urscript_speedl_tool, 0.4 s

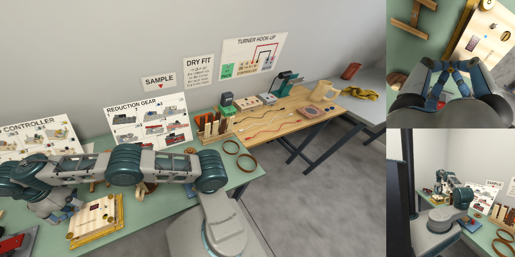R -474 619 167, 0 100 0, 4 0 -100, 14, tips 0 -16 157, 17 0 157, 0 17 157, -17 0 157. Base. Camera 700, 0 71 70, 100 0 0

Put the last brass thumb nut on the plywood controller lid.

speedl(in_tool([0.000, 0.000, 0.001, 0.00, 0.00, 1.97]), a=5)
rq_move(254)
set_thumb([0.000, 0.000, 0.000])
set_index([0.000, 0.000, 0.000])
set_middle([0.003, 0.000, 0.000])
set_ring([0.000, 0.000, 0.000])
set_base([0.000, 0.000, 0.000])
